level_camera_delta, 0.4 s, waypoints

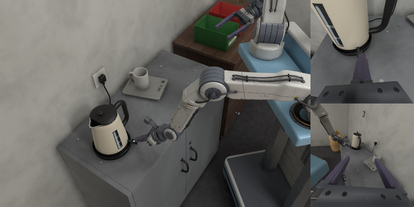R 257 777 1178, -86 32 -41, -46 -11 88, 80. L -163 1081 812, -69 64 34, 44 0 90, 0. Camera 1128, -5 72 69, 100 8 0

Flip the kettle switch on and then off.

R500500500 L519521491499500501501
